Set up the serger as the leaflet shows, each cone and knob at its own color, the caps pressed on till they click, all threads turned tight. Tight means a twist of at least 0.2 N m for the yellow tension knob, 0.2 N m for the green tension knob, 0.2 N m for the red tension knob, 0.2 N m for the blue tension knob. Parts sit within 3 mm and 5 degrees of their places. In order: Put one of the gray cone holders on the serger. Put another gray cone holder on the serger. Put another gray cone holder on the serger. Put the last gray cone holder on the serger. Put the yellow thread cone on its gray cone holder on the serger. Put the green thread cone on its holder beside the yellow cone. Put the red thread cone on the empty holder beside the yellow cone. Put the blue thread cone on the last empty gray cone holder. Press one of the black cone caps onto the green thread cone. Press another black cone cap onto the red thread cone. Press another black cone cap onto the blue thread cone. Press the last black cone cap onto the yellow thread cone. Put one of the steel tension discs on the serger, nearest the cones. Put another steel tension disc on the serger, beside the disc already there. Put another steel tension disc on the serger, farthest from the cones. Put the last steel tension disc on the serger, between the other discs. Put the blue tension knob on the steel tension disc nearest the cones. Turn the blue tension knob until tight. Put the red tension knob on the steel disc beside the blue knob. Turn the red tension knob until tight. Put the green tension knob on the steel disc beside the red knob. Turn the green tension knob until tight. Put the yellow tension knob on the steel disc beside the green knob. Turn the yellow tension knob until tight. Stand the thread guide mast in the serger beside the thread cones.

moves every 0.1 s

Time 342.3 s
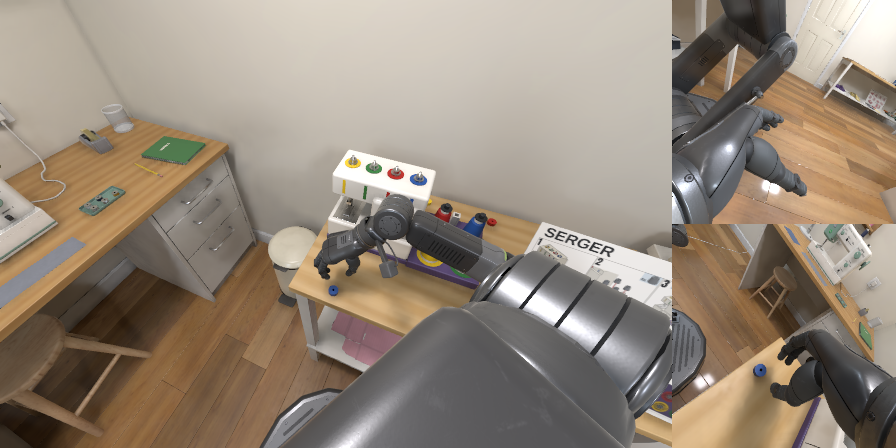C549 R501647333500600502400500500037t515521624i524573626m506573625r490540566l479539560e593607300 L443721165511547412401503489096t515512623i521394624m504394625r487393622l472396602e433632188 E463549

R492535490496501500500
R496525495
R499512500
hold
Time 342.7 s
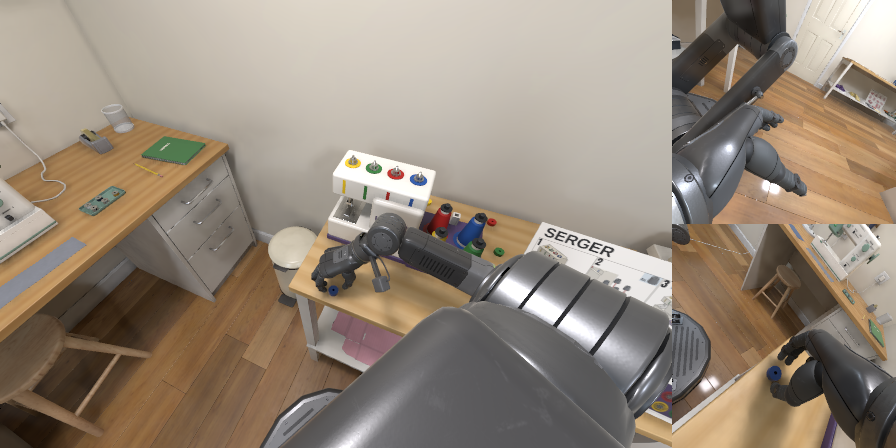C549 R499656331500600500400500500037t515521624i524573626m506573625r490540566l479539560e590612296 L444721165511547412401503489096t515512623i521394624m504394625r487393622l472396602e433632188 E463549

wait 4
R499500500
hold
hold
hold
R498509501500501499500
R497517501
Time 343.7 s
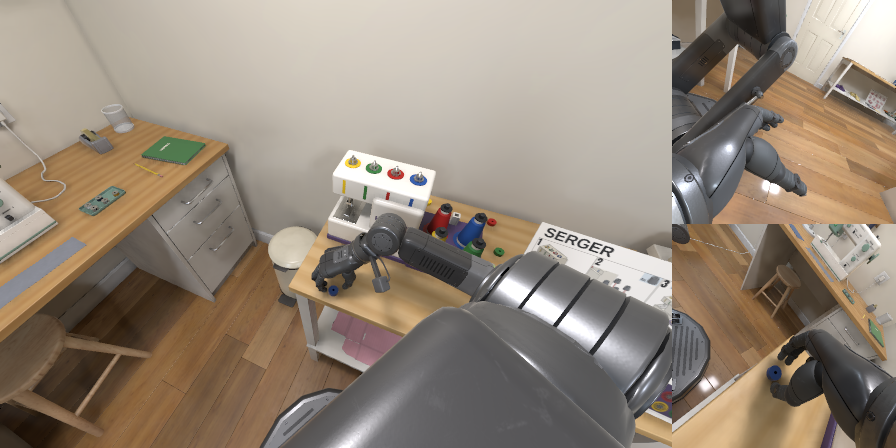C549 R499657331500600500400500501037t515521624i524573626m506573625r490540566l479539560e590612296 L444721165511547412401503489096t515512623i521394624m504394625r487393622l472396602e433632188 E463549

R497518500
R499511500
R500505500
hold
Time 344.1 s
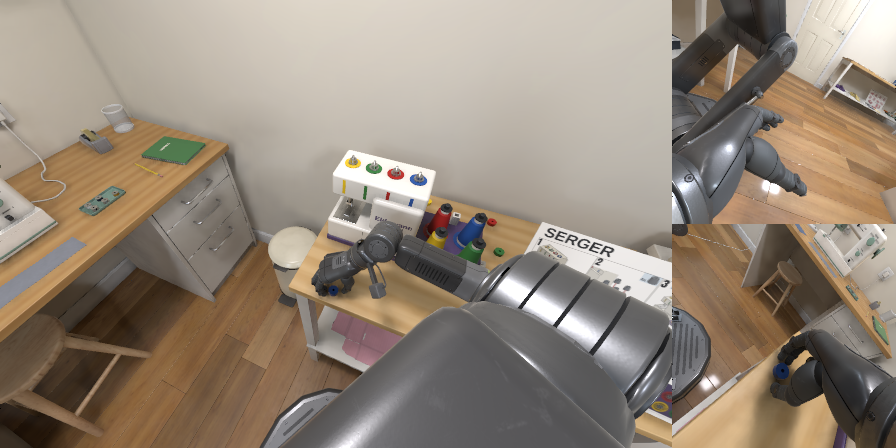C549 R499662331501600500400501501037t515521624i524573626m506573625r490540566l479539560e589613294 L444721165511547412401503489096t515512623i521394624m504394625r487393622l472396602e433632188 E463549

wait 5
Rt500507500i500494500m500494500
Rt500511500i500488500m500489500
Rt501505499i500498499m500498499
Rt501514497i499494498m500494498r500500498l500500498
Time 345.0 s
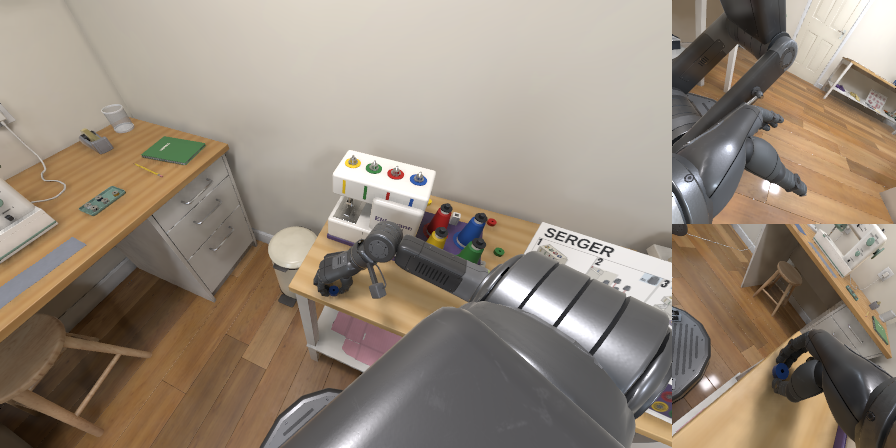C549 R499662331500600500400500501023t515528624i524566626m506566625r490540566l479539560e589613295 L444721165511547412401503489096t515512623i521394624m504394625r487393622l472396602e433632188 E463549

Rt502523493i498490497m500491496r500500497
Rt502526490i498486496m500487495r500500497l501500497
R499495501t502524491i498486496r500500497
R499485501t502524491i498485496m499487495r500500497l501501498
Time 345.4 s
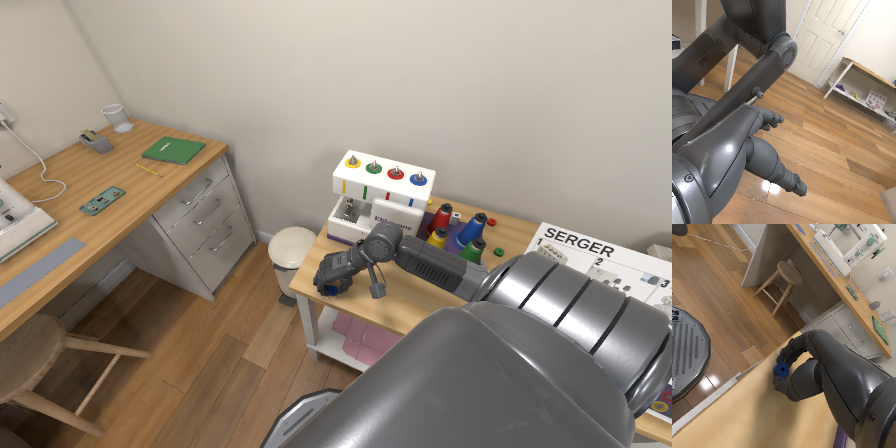C549 R499662331501600500400501501019t515532624i523566625m506566625r490540563l479539557e589613295 L444721165511547412401503489096t515512623i521394624m504394625r487393622l472396602e433632188 E463549

R500470502i498485495r500500497l500500498
R501455502500501500500r500500497l500500498e506490512
R504446505l500500498e507486515
R507443507r500501497l500501498
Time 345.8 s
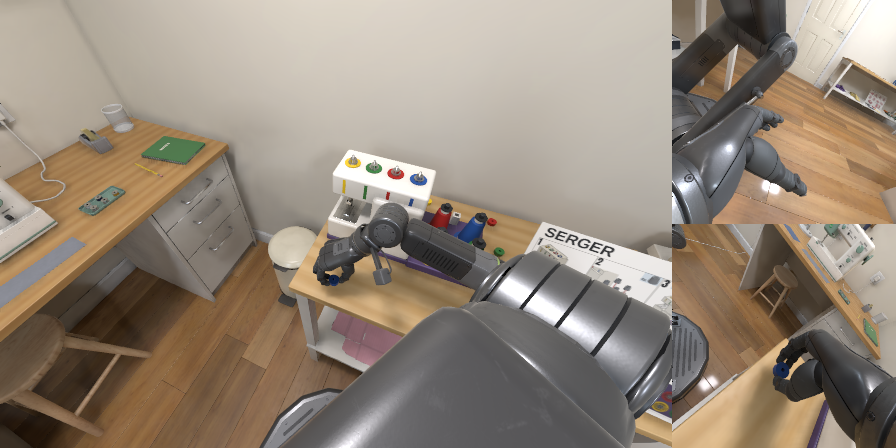C549 R500646332500600500400500502018t515531624i523565625m505565624r490540559l479540554e591609299 L444721165511547412401503489096t515512623i521394624m504394625r487393622l472396602e433632187 E463549

R512445512500501500500
R515446515500502500500
R519449518t502525490r499501499l500501498e511476516
R523452521499501499500e510478513
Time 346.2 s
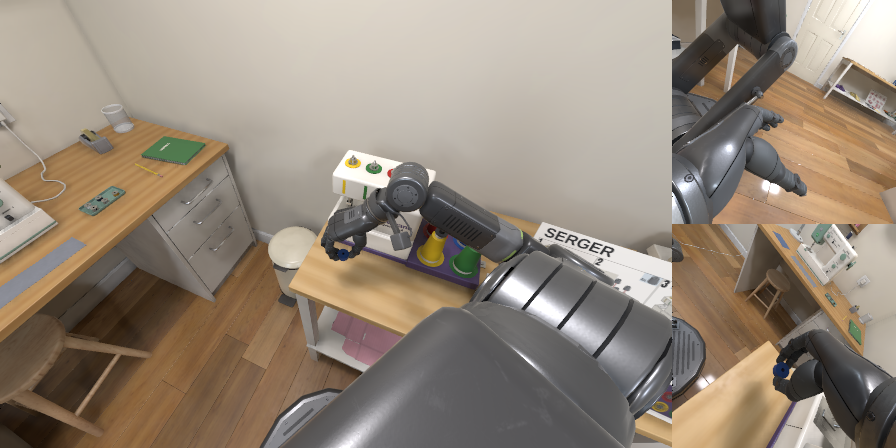C549 R506625337500600501400500504018t515531624i523565625m505565624r490541557l479541552e595600306 L444721165511547412401503489096t515512623i521394624m504394625r487393622l472396602e433632188 E463549

R527456525499501499500
R530459528499502500500r500501499
R532464531
R534468532500502500500
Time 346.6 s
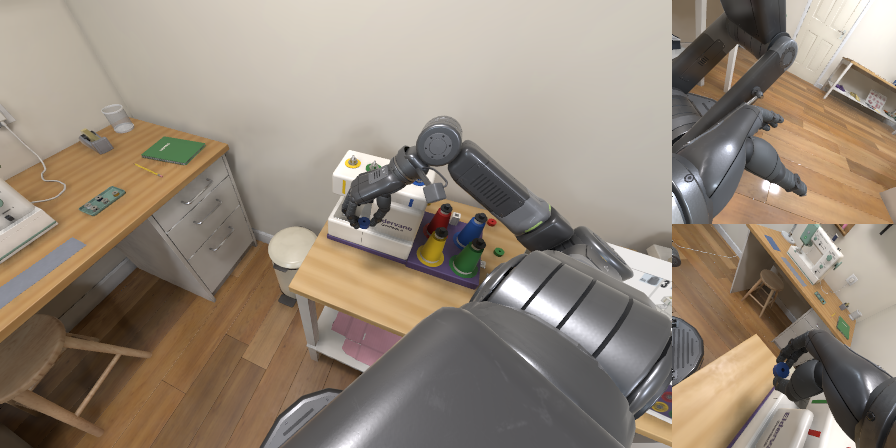C549 R518609347500600500400500506018t515531624i523565625m505565624r490542556l478541551e599593309 L443721165511547412401503489096t515512623i521394624m504394625r487393622l472396602e433632188 E463549

R536471534
R537473534500501499500
R537475535500501499500
R538476536
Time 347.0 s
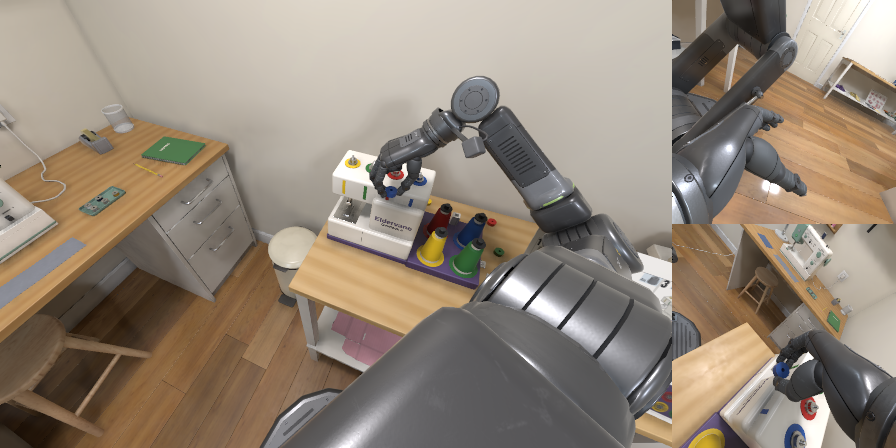C549 R533598361500600500400500508018t515531624i523565625m505565624r490542556l478541551e600587312 L443721165511547412401503489096t515512623i521394624m504394625r487393622l472396602e433632188 E463549

R538479536500501499500
R540483537500502499500
R533493531
R521505520
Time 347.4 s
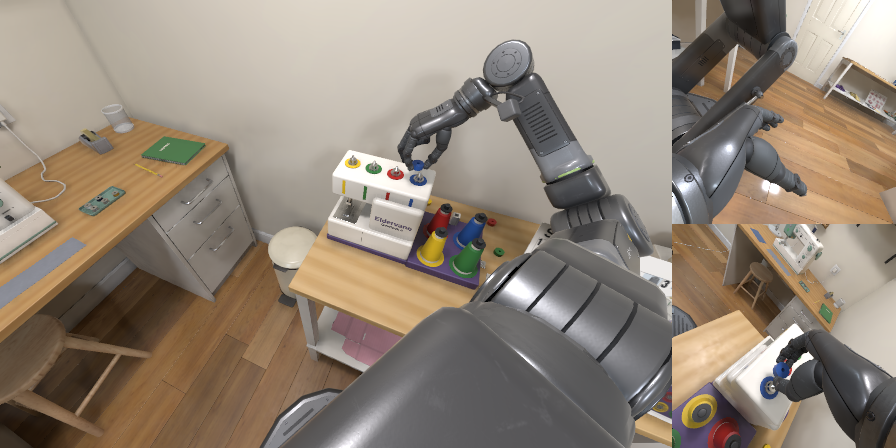C549 R548592374500600500400500510018t515531624i523565625m505565624r490542556l478541551e601580315 L443721164511547412401503489096t515512623i521394624m504394625r487393622l472396602e432632188 E463549

R508511509
R501508503
hold
hold
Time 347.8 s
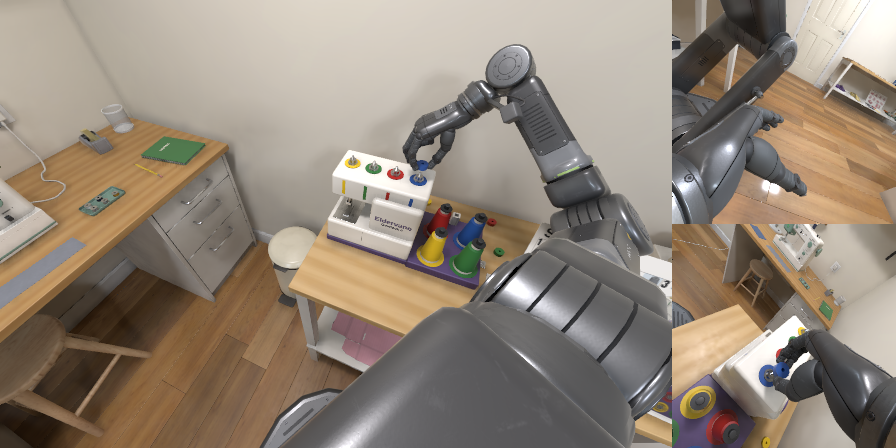C549 R551595377500600500400500510018t515531624i523565625m505565624r490542556l478541551e601581315 L443721164511547412401503489096t515512623i521394624m504394625r487393622l472396602e433632188 E463549

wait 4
R499501499499500500500
R500503499498500500500
hold
hold
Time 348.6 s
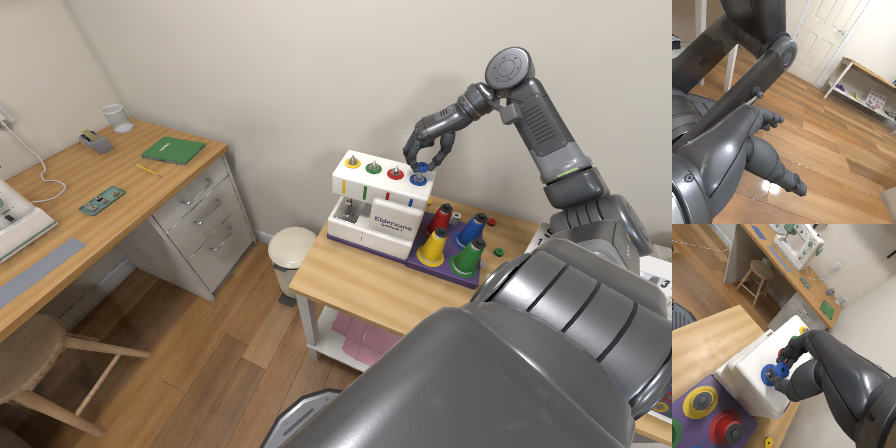C549 R551596376500600498400500510018t515531624i523565625m505565624r490542556l478541551e601581315 L443721164511547412401503489096t515512623i521394624m504394625r487393622l472396602e432632188 E463549

hold
R499499500
Rt501524491r500501500
hold
hold
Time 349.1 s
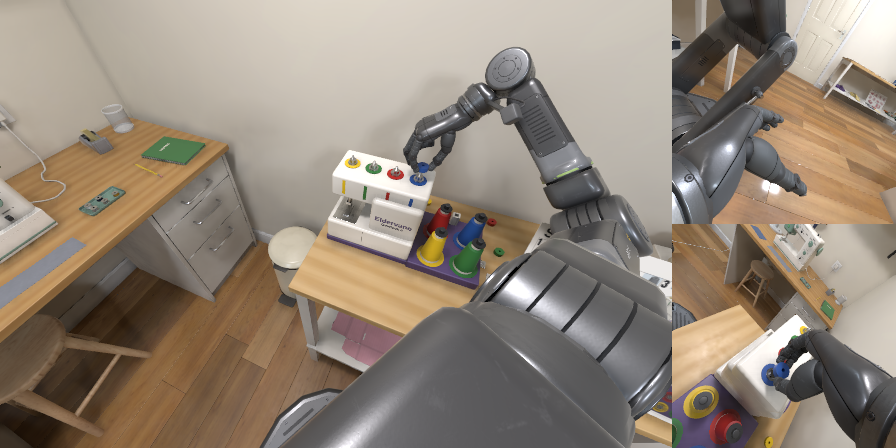C549 R551596376500600498400500510018t514531624i523565625m505565624r490543556l478541551e601581315 L443721164511547412401503489096t515512623i521394624m504394625r487393622l472396602e432632188 E463549

hold
R498500500499500500500
R498502500
R499505501
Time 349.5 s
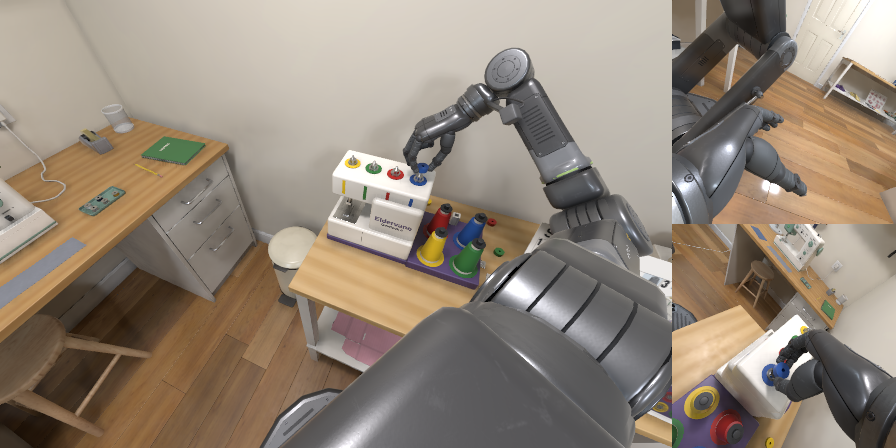C549 R551597376500600497400500510018t513531624i523565625m505565624r490543556l478541551e601581315 L443721164511547412401503489096t515512623i521394624m504394625r487393622l472396602e433632188 E463549

R499507501
R499508500
R499506500
Rt503521492i499488496m501490496
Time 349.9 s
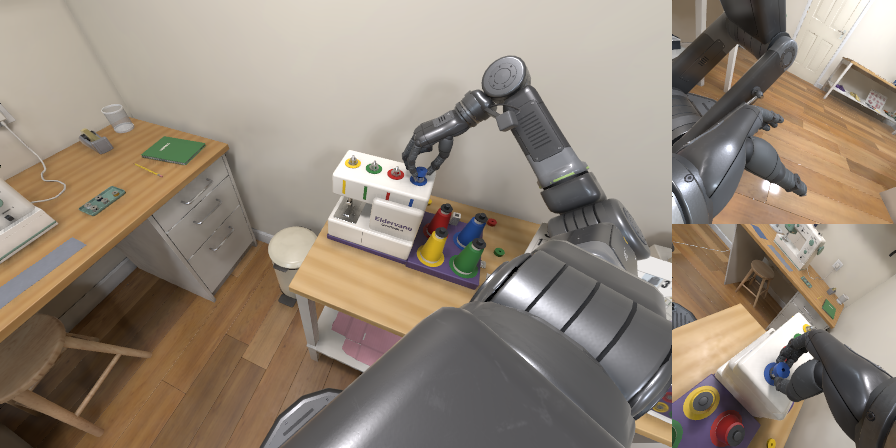C549 R551599376500600497400500510018t513532624i523565625m505565625r490543556l478541551e601583314 L443721165511547412401503489096t515512623i521394624m504394625r487393622l472396602e433632188 E463549

Rt503523492i498487496m501488496
Rt504524490i498486495m500488495
Rt503524491m499487495
Rt505535483i497480492m499481491
R498499500502500500500t506537482i497478492m499480491
R497499500503511499500t506538480i497477491m500479490
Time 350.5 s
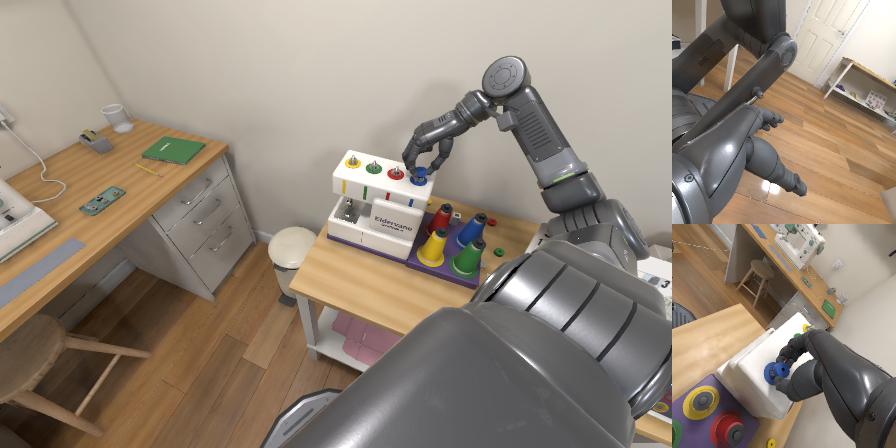C549 R551599376500600498400500510018t513532624i524565625m505565624r490543556l478541551e601583314 L444721164511547412401503489096t515512623i521394624m504394625r487393622l472396602e433632188 E463549

R497500500502530499500
R498500500501546500500t507538481i495479492m499480491
R499499499500553500500t508532486i495484494m497483493r500500499
R499499500500555500500t509532486m498484493
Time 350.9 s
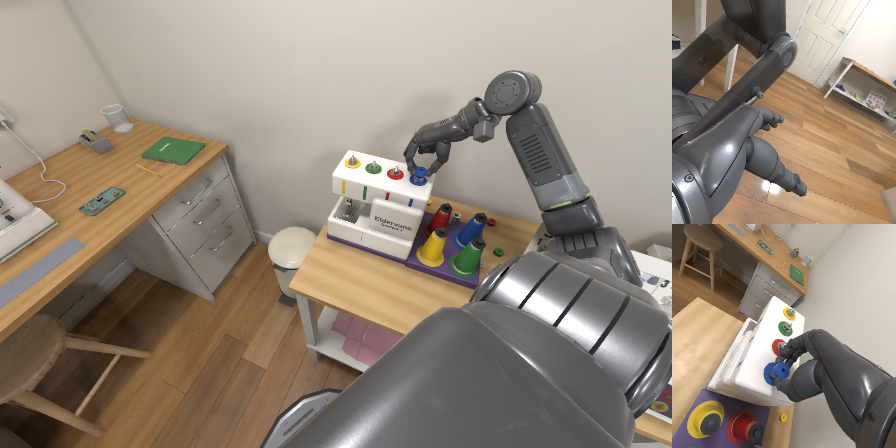C549 R551599376500600500418500558017t512532624i524564625m505565625r490543556l478541551e601592307 L443721165511547412401503489096t515512623i521394624m504394625r487393622l472396602e433632188 E463549

R499500501500554500500t508529488i497484494m500485494
R498500501500555500500t507527489i497485494m499486494
R498500500500554500500t505526490i497485495m499487495
R498500501500555500500t504525490m500488495
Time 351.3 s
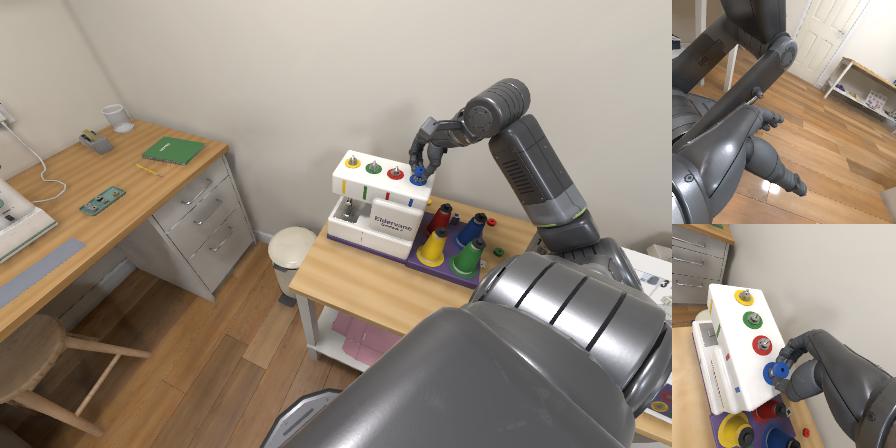C549 R551600376500600500478500598018t515531624i524565625m505564625r490543556l478541551e601593305 L443721165511547412401503489096t515512623i521394624m504394625r487393622l472396602e433632188 E463549

R498500501500555500500t504528489i497483495m500487495
R499499501501544499500t504529488i497483494m500486494
R499499501501524499500t504530487i497482493
R499500501500508500500t504530488i497483494
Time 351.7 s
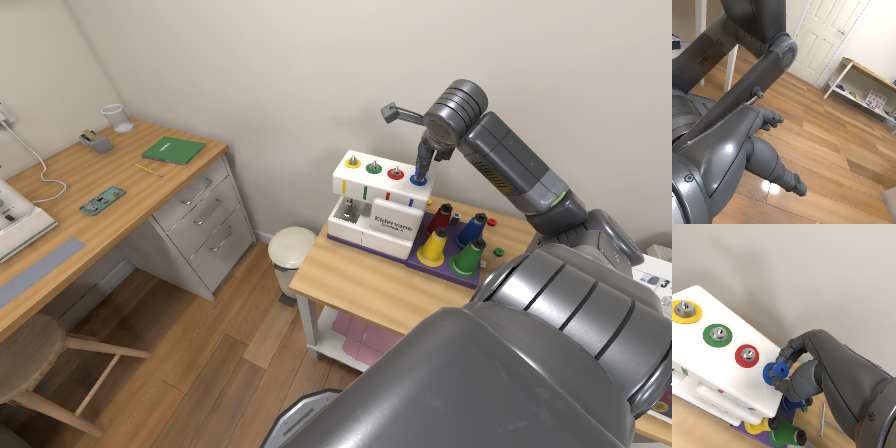C549 R551600376501600501534499594018t515531624i524564625m506564625r490543556l478541551e600587313 L444721165511547412401503489096t515512623i521394624m504394625r487393622l472396602e433632188 E463549

hold
hold
R499500500500499500500t503522492i498488496m500490496e503496499
R499500500500498500500t501508498i499496499m500497499e505493498
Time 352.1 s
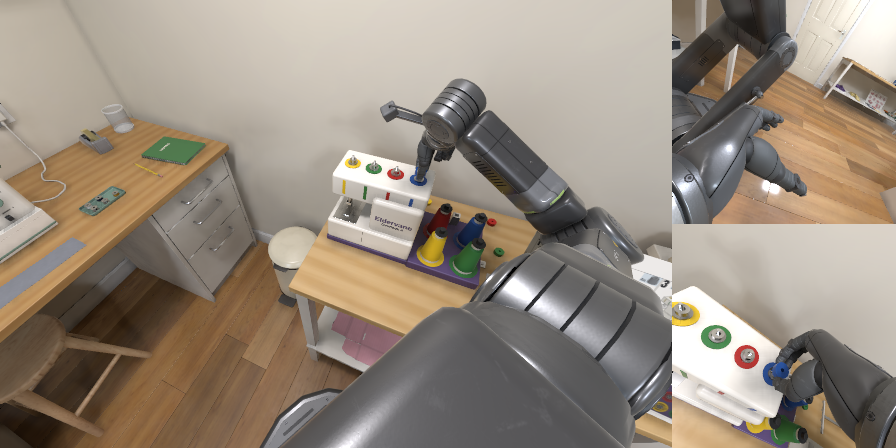C549 R550599376500600500535500594018t515531624i524564625m506564625r490543556l478541551e600586313 L444721165511547412401503489096t515512623i521394624m504394625r487393622l472396602e433632188 E463549

R499500500500497500500t500499500i500501500m500501500e506493497
R498500500499493500500i500501500m500501500e505497495
R499500500499475500500t500498500i500501500m500501500
R499500500499456500500t500498500i500502500m500502500
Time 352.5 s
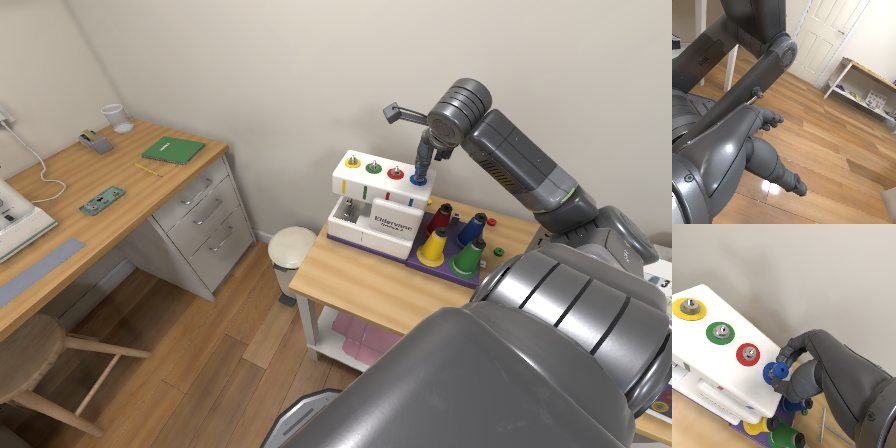C549 R550600376500600499522501598023t515529624i524567625m506566625r490543556l478541551e602585310 L443721165511547412401503489096t515512623i521394624m504394625r487393622l472396602e433632188 E463549

R500500500500444500500t500494500i500505500m500505500r500499501l500499501
R500499500501442500500i499505500m500506500r500499502l501497503
R499499501501441500500i499503500r500499505l500498505
R499499502501441500500t500499500i500499500m500500501r500499504
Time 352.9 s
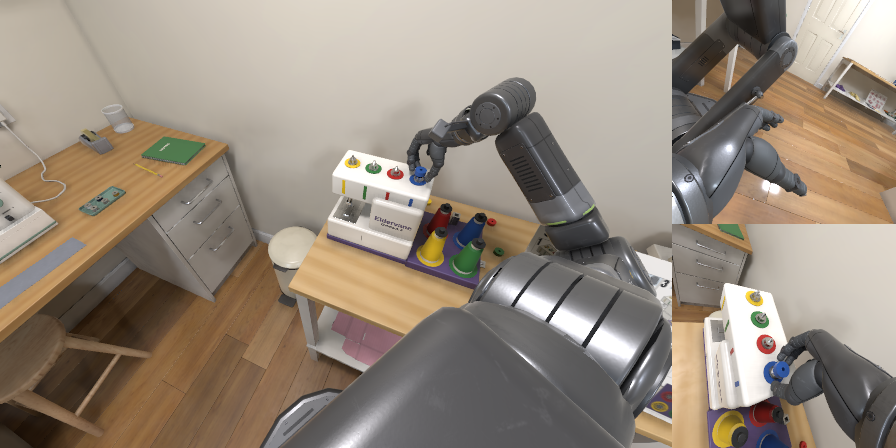C549 R551600376500600499448501585034t515523624i524572626m506572625r490542558l478539553e603592304 L443721165511547412401503489096t515512623i521394624m504394625r487393622l472396602e432632188 E463549

R499499502500440500500m500498500r500499507l500500503
R499499501500441500500i500499500r500499505l500501503
R499499501500441500500r500499504l501501503
R498499501500442500500l501500502
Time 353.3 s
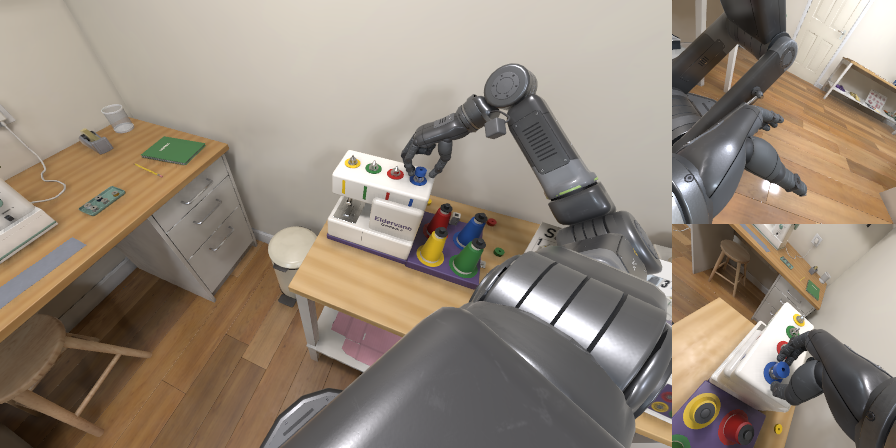C549 R551600376501600499403501522032t515523624i524570626m506570625r490540565l478540558e603583311 L443721165511547412401503489096t515512623i521394624m504394625r487393622l472396602e432632188 E463549

R498498501500450501500e499451526
R498498500500461501500l500499501e501442520
R499499499500467500500
R500499500501473500500l500500501e493417516
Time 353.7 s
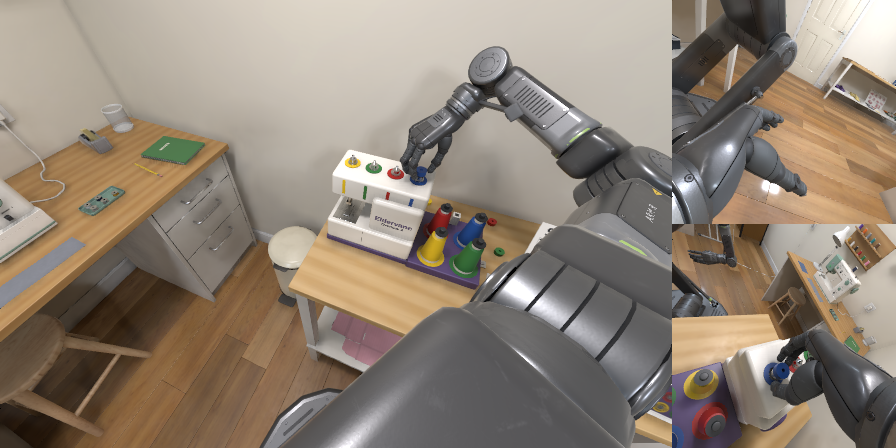C549 R550600376500600499407500464032t515523624i524570626m506570625r490540566l479539559e602559320 L443721164511547412401502489096t515512623i521394624m504394625r487393622l472396602e432632187 E463549

R500499501501484500500
R497501501500493501500
R498500501
hold
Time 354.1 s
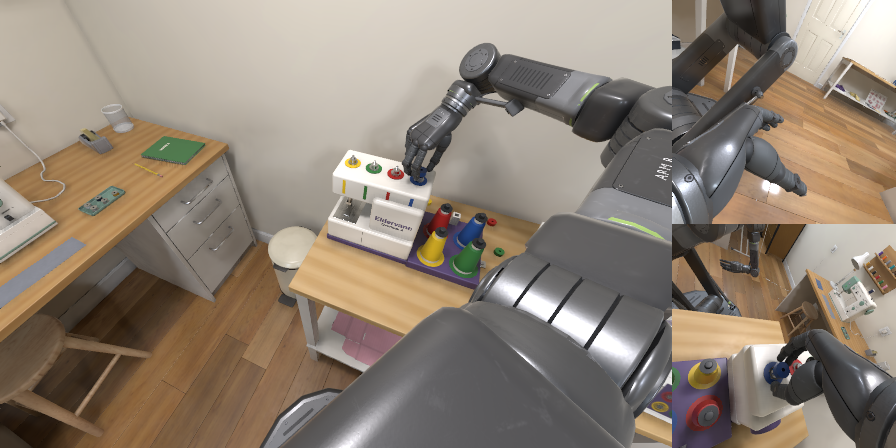C549 R551600377500600500413500451032t515523624i524570626m506570625r490540566l479539560e600545323 L444721164511547412401503489096t515512623i521394624m504394625r487393622l472396602e433632188 E463549

hold
hold
hold
R497499499
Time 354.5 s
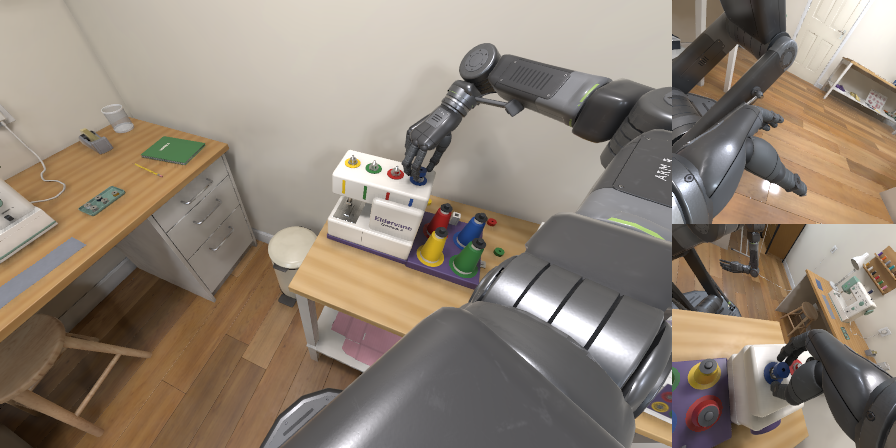C549 R551600377500600500413500451032t515523624i524570626m506570625r490540566l479539560e600545323 L443721164511547412401503489096t515512623i521394624m504394625r487393622l472396602e433632188 E463549

hold
R498499500
hold
hold
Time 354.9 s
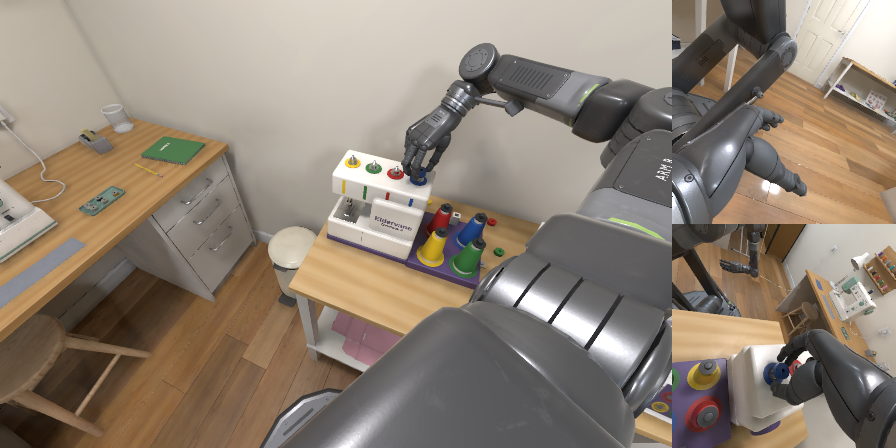C549 R550599376500600500413500451032t515523624i524570626m506570625r490540566l479539560e600545323 L443721164511547412401503489096t515512623i521394624m504394625r487393622l472396602e433632188 E463549

R499499500500501500500t500501500i500498500m500499500
R499500500500502500500t500505500i500495500m500495500
R499500500500503500500i500495500
R498500500500503499500t500505500i500494500m500495500
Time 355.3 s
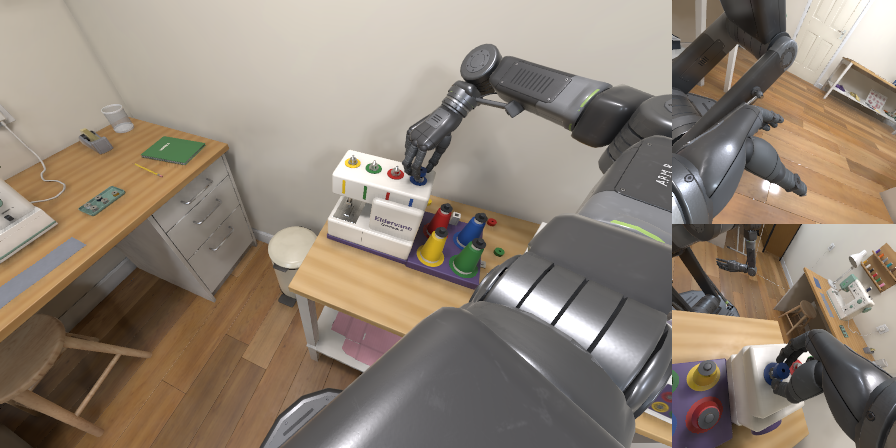C549 R551600376500600500411500454024t515527624i524566626m506566625r490540566l479539560e601547322 L443721164511547412401503489096t515512623i521394624m504394625r487393622l472396602e433632188 E463549

R498499500500503499500t500504500i500495500m500499500
R498499500500504500500t500504500i500499500
R499500500500511500500t501515495i499492497m500492497r500501499l500500499e506544493
R498500500500519500500t503529488i498485494m499485493r500500497l501500497
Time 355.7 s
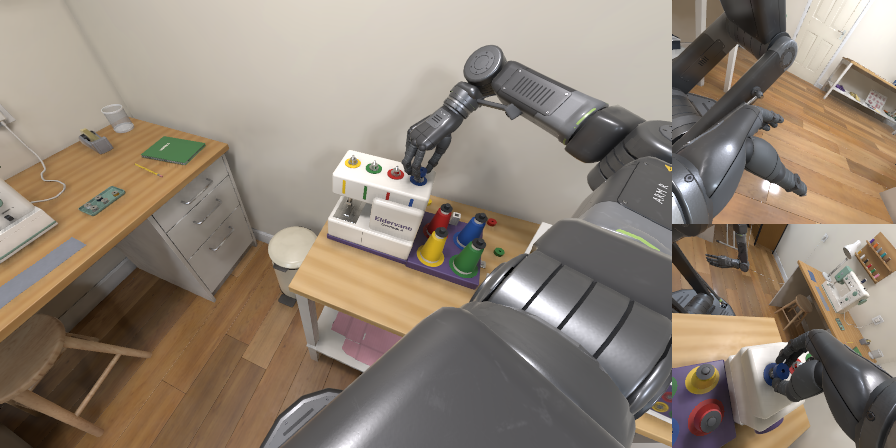C549 R551600376500600500407500463020t515529624i524563625m506565625r490540565l479539559e603555321 L443721164511547412401503489096t515512623i521394624m504394625r487393622l472396602e433632188 E463549

R499500500500525500500t505537483i497481493m499482492
R499499500500527500500t506540480i496480492m499480491r500500497l501501497
R498499500500533500500i496480492m499480491r500500497l501500497
R498499501500545499500t505533485i497482493m500483492r500500497l500500498
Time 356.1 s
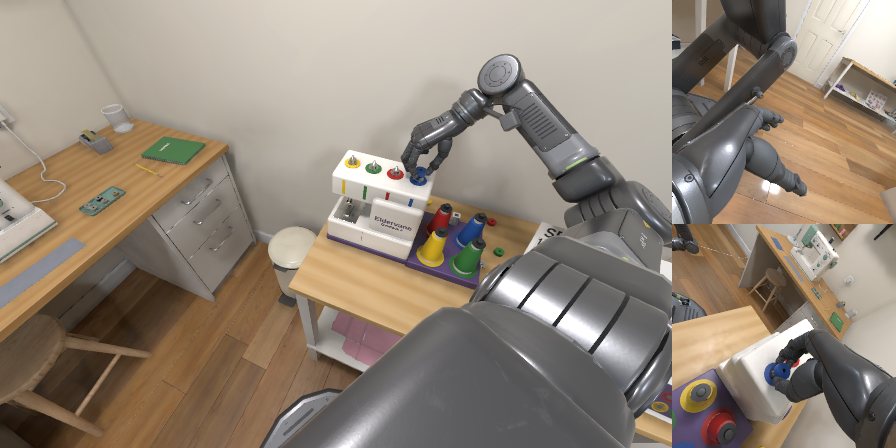C549 R550600376500600500400500503017t515531624i524563625m504564625r491540561l479539555e603575315 L443721165511547412401503489096t515512623i521394624m504394625r487393622l472396602e432632188 E463549

R498499501500554500500r500500497l500500498
R499499501500558500500r500500497l500500498
R499499500500559500500t504531486i496484494m499485493l500501498
R499499500500559500500t504528489i496486495m498485494r499501498l500501498
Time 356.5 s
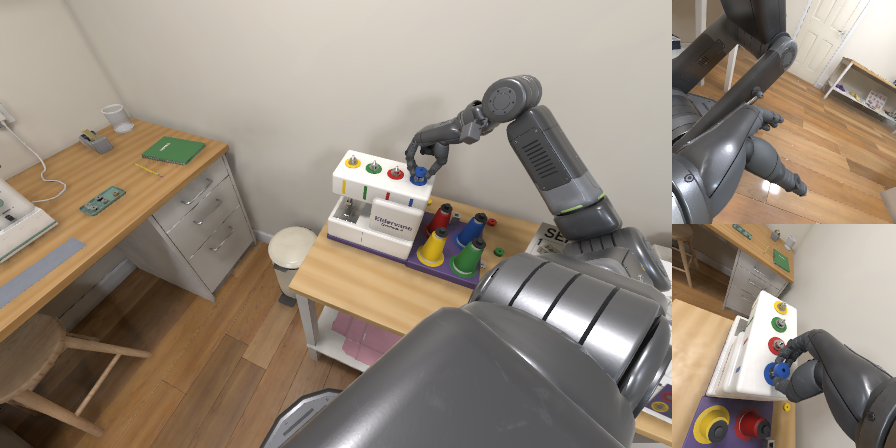C549 R551600376500600500430500572018t515531624i525563625m506565625r491540558l479540553e605587305 L443721165511547412401503489096t515512623i521394624m504394625r487393622l472396602e433632188 E463549

R499499500500559500500t504526489m499486494
R499499501500559500500t504525490i497486495l500501499
R499499501500559499500m500487495r500502499e501478518
R499499501500560499500t504526490l500501499
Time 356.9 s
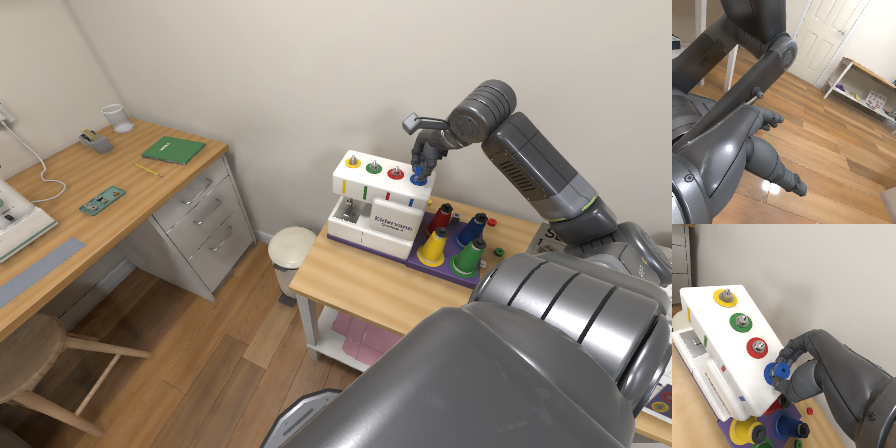C549 R550600376500600500502500600018t516531624i524563625m506565625r490542556l478541551e605586305 L444721165511547412401503489096t515512623i521394624m504394625r487393622l472396602e433632188 E463549

R499499500500548500500t504527489m499486494
R500499500501526500500
R500499500
Rt502525490m500487495r500501499
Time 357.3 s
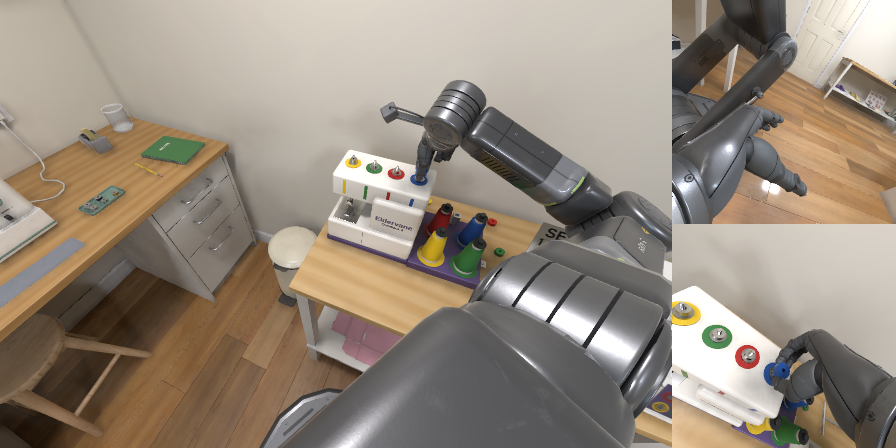C549 R550600376500600501535499594018t517531624i524564625m506564625r490542556l478542551e605577312 L444721164511547412401503489096t515512623i521394624m504394625r487393622l472396602e433632187 E463549

R500499500499500500500t502529488i497483494m500486494
hold
Rt501522492i498487496m500489496
R499499500499499500500t500508498i499496499m500496499
R499498500500498500500t500499500i500501500m500501500
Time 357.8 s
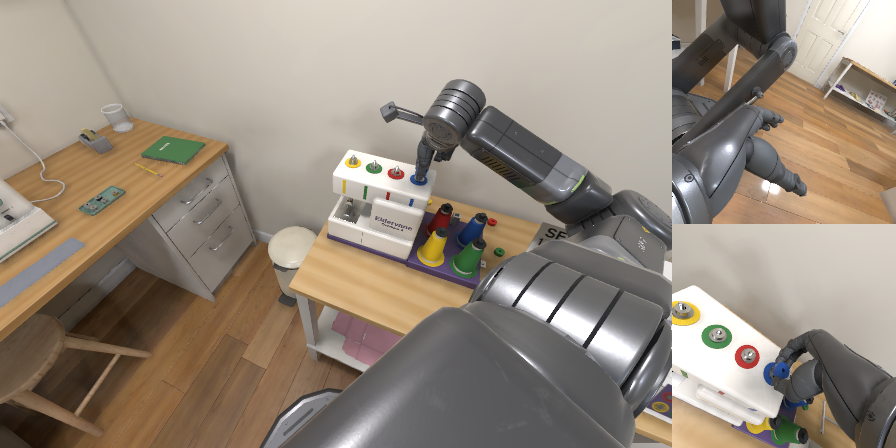C549 R550600376500600500535500594019t517530624i524564626m506565625r490543555l478542551e605577312 L444721164511547412401503489096t515512623i521394624m504394625r487393622l472396602e433632187 E463549

R499499500500497500500t500499500i500501500
R499499500500493500500t500499500i500502500m500502500
R499499500499475500500t500498500i499502500m500502500
R499500500499455500500t500495500i499504500m500505500r500499502l500499501
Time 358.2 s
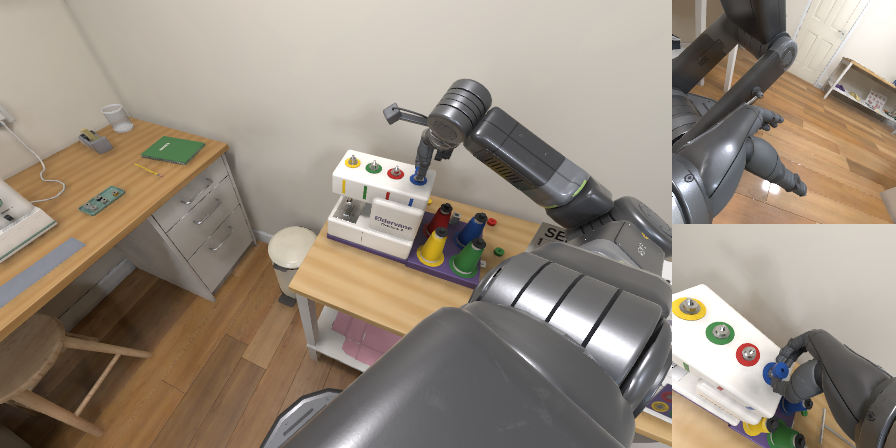C549 R550599376500600500521500598024t517528624i524567626m506567625r490543555l478542551e605581310 L444721164511547412401503489096t515512623i521394624m504394625r487393622l472396602e433632187 E463549

R500500500499444500500t499495500r500498504e504527473
R500499500500441500500m500502500r500497505l501498505
R499499501501440500500t499499500r500499506l501499504
R499499502501441500500t499500500r500499504
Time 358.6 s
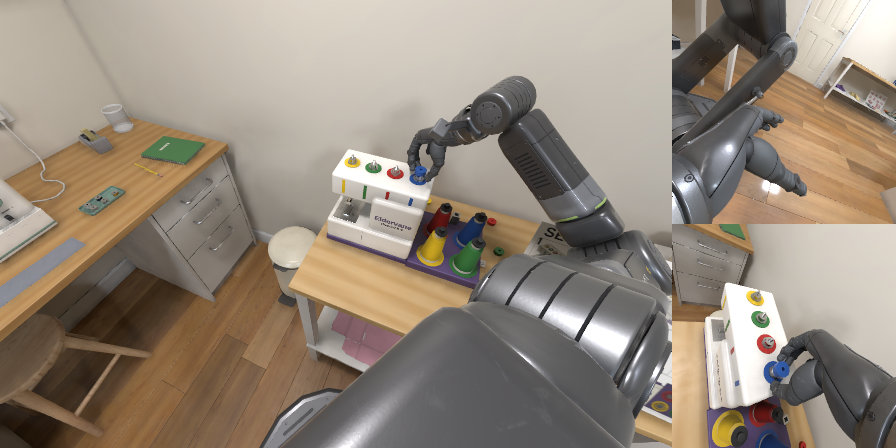C549 R551599376500600499447501585032t516523624i524570626m506571625r490540561l479540555e606587303 L443721165511547412401502489096t515512623i521394624m504394625r487393622l472396602e433632187 E463549

R499499502500440500500l501499503
R499499501500440500500r500500502
R498499501500440501500r500500502l500499502
R498499501500441501500r500500502l500500502
